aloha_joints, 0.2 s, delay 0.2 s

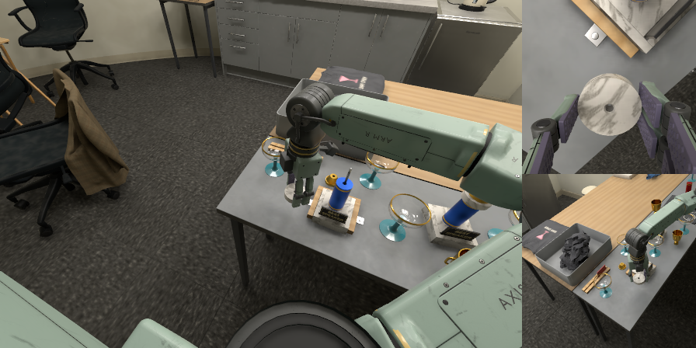R joints 47 107 -86 123 -74 84 124, 606 111 863, 0 0 -100, -74 -67 0, 56. Torso joints 610. Base. Camera 228 34 1339, 61 29 -74, 43 -90 0
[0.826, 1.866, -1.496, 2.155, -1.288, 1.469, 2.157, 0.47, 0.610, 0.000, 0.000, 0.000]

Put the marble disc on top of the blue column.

[0.918, 1.917, -1.300, 2.018, -1.140, 1.651, 1.766, 0.39, 0.610, 0.000, 0.000, 0.000]
